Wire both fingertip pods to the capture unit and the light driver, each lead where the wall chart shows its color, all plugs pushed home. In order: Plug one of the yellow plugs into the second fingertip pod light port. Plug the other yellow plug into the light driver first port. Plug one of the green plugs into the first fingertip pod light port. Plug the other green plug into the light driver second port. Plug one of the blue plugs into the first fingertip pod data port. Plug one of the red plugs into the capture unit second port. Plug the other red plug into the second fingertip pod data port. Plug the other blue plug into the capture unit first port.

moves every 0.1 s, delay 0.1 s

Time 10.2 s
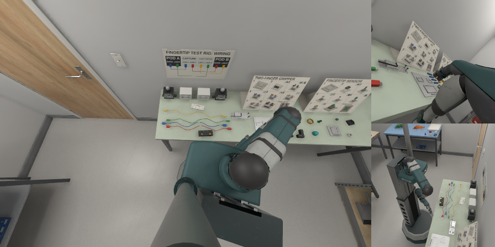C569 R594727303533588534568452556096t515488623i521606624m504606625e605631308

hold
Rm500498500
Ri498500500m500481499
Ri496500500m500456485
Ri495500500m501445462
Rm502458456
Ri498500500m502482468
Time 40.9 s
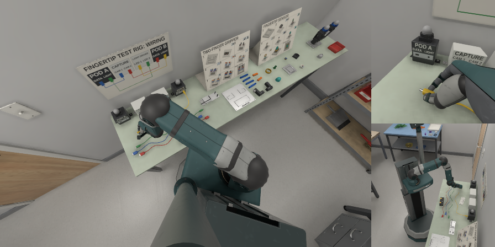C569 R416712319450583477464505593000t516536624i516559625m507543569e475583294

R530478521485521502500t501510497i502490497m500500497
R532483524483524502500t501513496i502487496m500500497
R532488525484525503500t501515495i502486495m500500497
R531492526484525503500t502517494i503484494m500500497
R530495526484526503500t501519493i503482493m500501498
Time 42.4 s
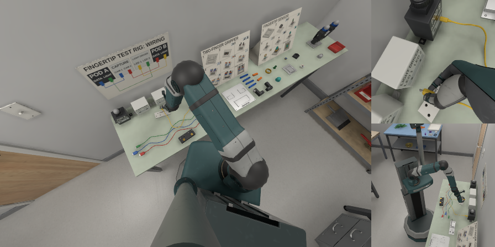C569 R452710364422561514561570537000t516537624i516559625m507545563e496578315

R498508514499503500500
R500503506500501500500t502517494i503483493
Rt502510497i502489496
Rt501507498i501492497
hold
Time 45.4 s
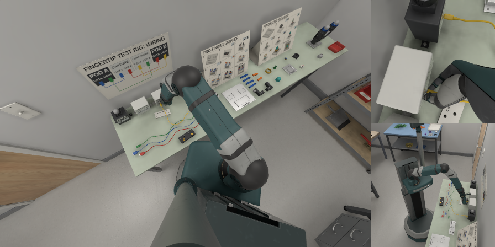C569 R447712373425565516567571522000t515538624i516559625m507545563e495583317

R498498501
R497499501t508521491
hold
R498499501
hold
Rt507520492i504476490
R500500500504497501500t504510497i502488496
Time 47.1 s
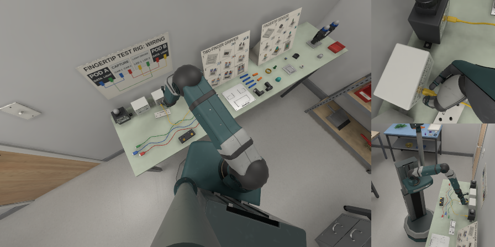C569 R449712371422561516562570535008t515530624i515565625m507543568e496583318

Ri500496500
Ri500495500
Rt500504500i500496500
Rt500499500i501495500
Rt500504499i501495499m500500499
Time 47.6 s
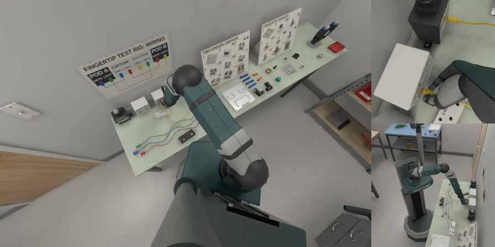C569 R449712371422561516562570535002t515535625i515561626m506544574e496583317

Rt501512496i502488496m500500497
Rt502520492i503482492
Rt502520492i503482492m500500497
Rt502521492i503481492m500500497
Rm500500497
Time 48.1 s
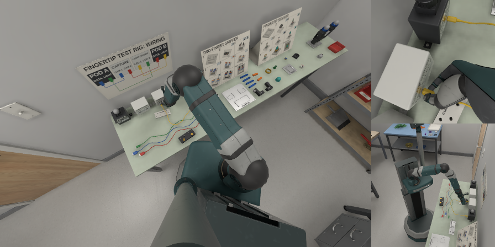C569 R449712371422561515562570535000t515537624i516559625m506544571e496583317

Rm500500497
Rm500500497
R499499500499501500500t503522491i504479491m500500497
R498498501494505499500t503524490i505477490m500500497
R496498502491509498500m500500497
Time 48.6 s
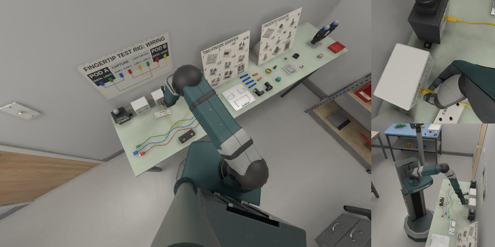C569 R448712371423561516563571533000t515537624i516559625m506544567e495583317

R494497503493507499500t503525490m500500497
R494498504i505476490m500501498
R495500505499501500500t505524490i505476489m500501498
R495501506
R496501507
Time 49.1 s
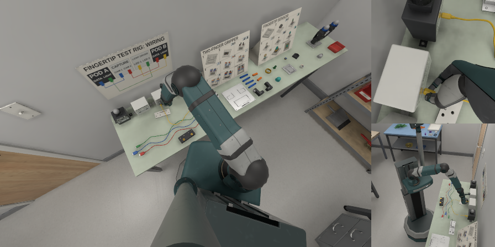C569 R447712372425565516567572521000t513539623i515560625m506545563e494583317

R497500507
R497499507
R496498506501500501500
R495499505
R494499505t508522491
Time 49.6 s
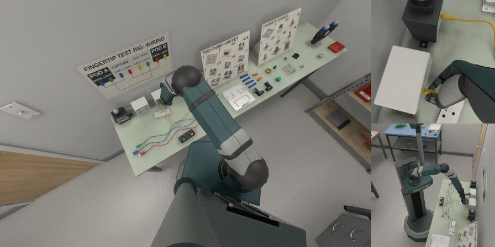C569 R447712373425565516567572521000t512539623i515560625m506545562e495583318

hold
hold
R498501502505496502500
R501502499509492502500t509521491
R502502497510491502500
R503502497509491502500
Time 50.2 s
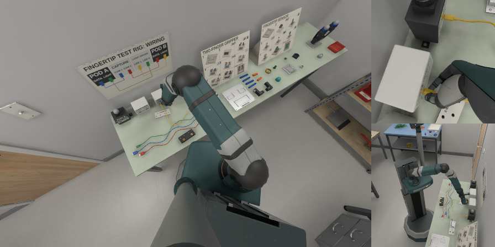C569 R448712372423562516563571531000t515538624i516560625m506545562e495583317

R502501497506495501500
R502501498
hold
hold
R500499500497502499500t502518493i503481493
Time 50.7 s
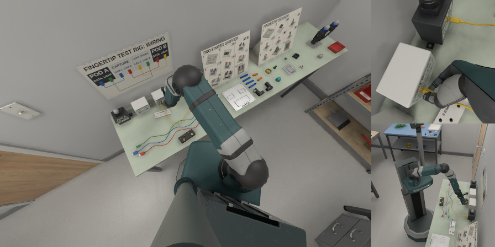C569 R448712371421559515560569540000t517538624i516559625m506545562e496583317

R501497500495504499500t501506498i501493498
R506491499498503500500t500499500i500501500
R510486495503499501500t501497500i500503500
R510481485509493502500t500495500i500504499
R506480474514487503500t499487500i500510499m500499505
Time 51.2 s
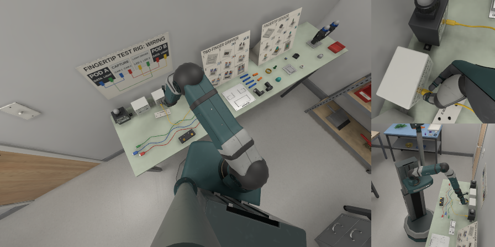C569 R451708370421559516560569539002t517536624i516562625m506545562e497577316

R499483466518482502500i500507500m500499504
R493487460520479501500t499492500m500499508
R489490458520478500500m500499507
R485491456520477499500t499499500m500500506
R482493454520476498500m500500503
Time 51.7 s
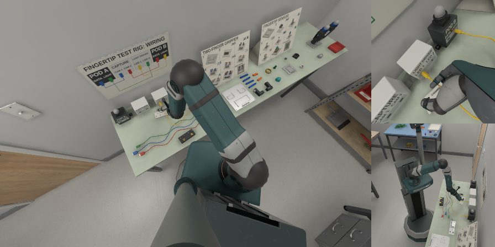C569 R449700351416554506538550578017t516524624i516570625m506543571e493573310

R480496453519475496500m500500502
R478498452518475495500
R476499451517475494500
R475500451515475492500
R474501451514475491500
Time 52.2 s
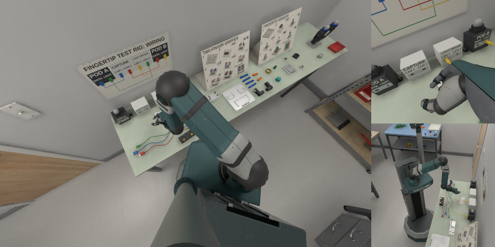C569 R439699326423563488500518598017t515524624i516570625m506543574e483574300

R474504452513475490500
R474508453512475489500
R475512457510477489500
R478515463508480490500
R484516474505486493500
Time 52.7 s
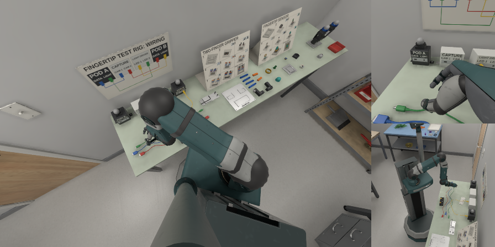C569 R427703302446580475459501591017t515524624i516570625m506543574e474575287

R490516484503492496500
R495511492
R498504497500499500500
R500500499
hold
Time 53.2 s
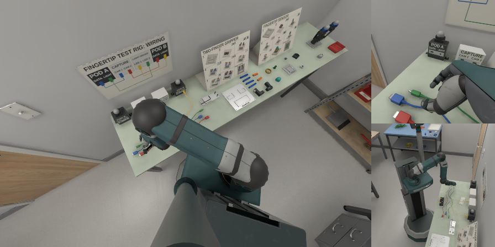C569 R423709296453584473450500586017t515524624i516570625m506543574e471579285

hold
hold
R493505499500499500500t500502500i500498500
R486511498t501510498i501491498m500500498
R481517496499498501500t500503500i500497500m500501500
R481520495t501511498i501489498m500500498
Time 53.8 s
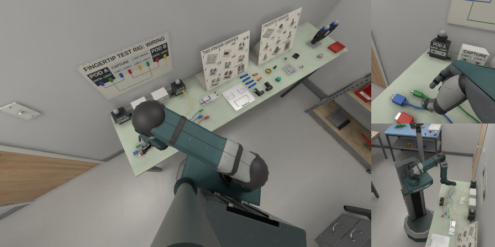C569 R420712296453584472448500586010t516529623i516565624m506543573e469583284

R485518496t500500501i499500500m500500501
R492513498500499500500t501509498i501491498m500500499
R497507499t499494502i499506502m500500502
R499502500t499494501
Rt499492502i499507502
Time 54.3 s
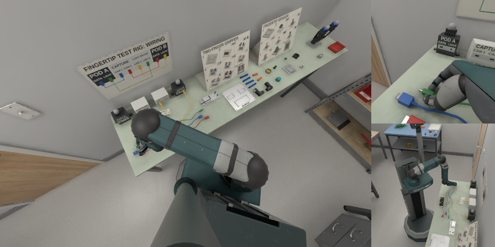C569 R414719294453583470447500585005t516533623i516562625m506543573e467590283

Rt499493501i499505501
Rt499503501i500497501
Rt499505500i500495500
Rt499506500i500494500
Rt499507499i500492499
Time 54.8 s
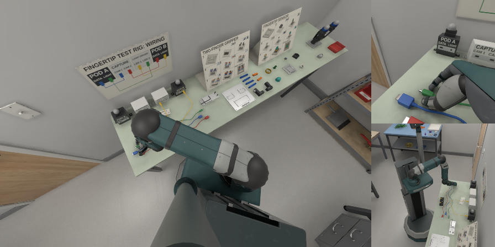C569 R414719294453583471447500585007t516531625i516562626m506543574e467590283

Ri501493500
Rt499503500i500496500
Rt500507498i501491497m500500499
Rt501515495i503484493m500500497
R501500499t502521491i504479490
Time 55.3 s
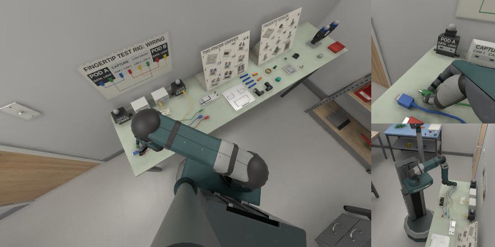C569 R414719294453583471447500585001t516534625i516558626m506543574e467590283

R500493500m500500497
R499483501499502500500t501518494i502482493m500500497
R499471504495505501500t501512497i501488496m500500497
R498463508491510502500t501510498i501490497m500500497
R496465512486515502500m500500497
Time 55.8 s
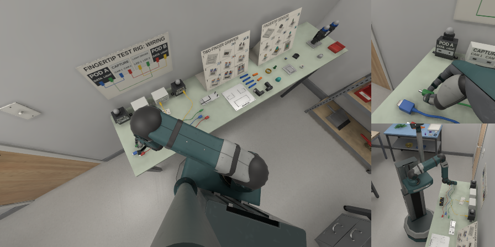C569 R413710295451581469451504587001t516535624i516558626m507544569e470579282

R494471516482520502500t501510497m500500497
R494479518480522503500t501511497i502488496m500500497
R493485518480522503500m500500497
R493491518480523503500t501513496i502486495
R493495519481523503500t501511496i501488496m500501498
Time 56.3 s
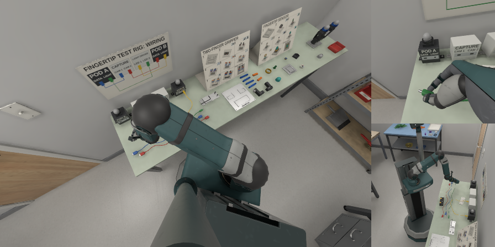C569 R409697304434567465485534593001t516535625i517558626m507544565e475570284

R493498519482523503500t502513496i502486495
R493500519482523503500t502515495i502484494m500501499
R493503520482524503500t502517494i503482493
R492505521482525503500t502519493i503480492
R491508521482525503500t503521492i504478491
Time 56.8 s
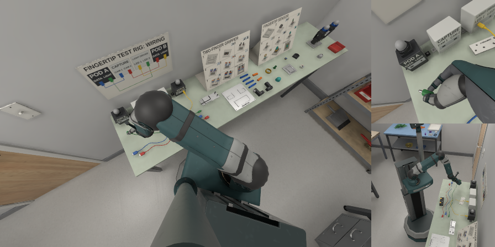C569 R404697314418552477519564575001t516535624i516557626m507545563e475573287

R490511522483525502500
R490515523484525502500
R488518524485524502500
R488522524488521502500
R489524523491517502500
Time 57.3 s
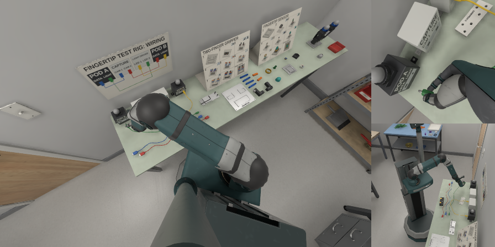C569 R398704326411545502542582538001t516535624i517557626m507545563e472584290

R492521518494511501500
R495516512497505500500
R498508506t502518493i502481492
Rt502512496i502487495
Rt502509497i502490496
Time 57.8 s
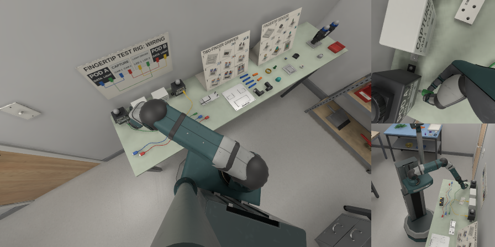C569 R394713333411545511546585526001t516535624i516557626m507545563e471592293

hold
Rt501510497
R500500500
hold
hold
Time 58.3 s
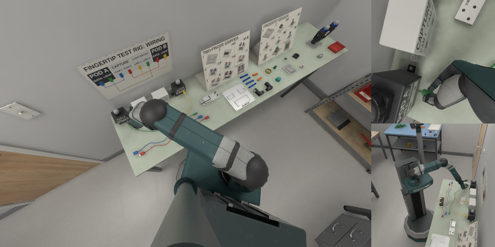C569 R394713333411545511546585526002t516535624i516558626m507545563e471592293

R499500502500501500500
R498500505
R497500507
R498500506
R498499504499501500500
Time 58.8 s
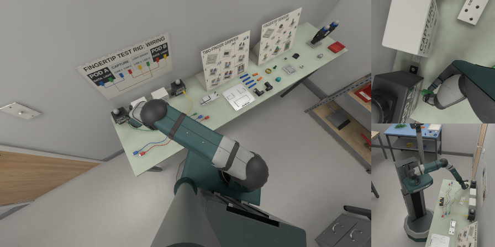C569 R393713336411545511546585525002t516535624i516558626m507545563e471594294

R498499503498502499500
R497499503497502497500t502511497i502489497
R497499504497503497500t502513496i502486496
R497498503497502498500t503515495i503484494
R498499503499501499500t504517494i503481493
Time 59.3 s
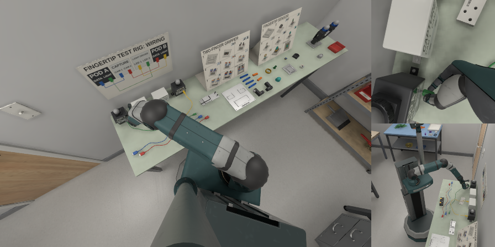C569 R393712337414549513550584520001t515535624i516558626m507545563e471594294

Rt505519493i504480491
Rt505521492i504478491
hold
hold
R497498502498502499500t505522491i505476489
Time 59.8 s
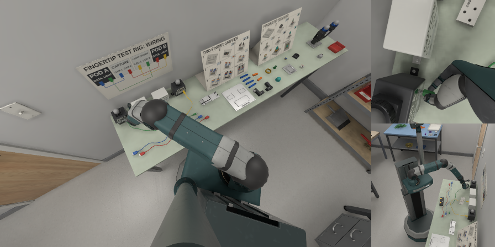C569 R392712337414549513551584519000t515536624i516558626m507545563e471594294

R496496504497503497500t505524490i505474488
R495496505497502497500t506525490i505473488
R494497506
R493499507500501500500t506524490
R493500507
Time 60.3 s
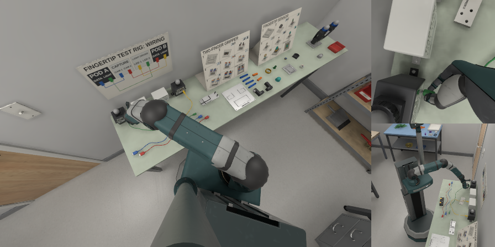C569 R392712338416553513555582514000t514537624i516559626m507545563e470595294

R494500507
R496500507
R497498506
R497498505
R496498505t509522491i505472487
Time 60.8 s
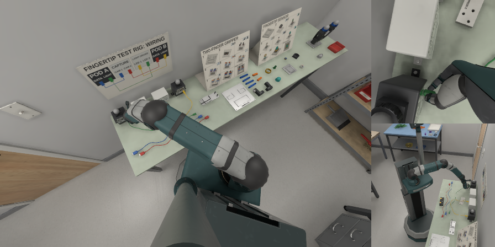C569 R391712339417553513555582514000t513538623i516559626m507545563e471596295

R495498504
hold
hold
R498500502504497504500
R500501500507495507500
R501502499508494508500
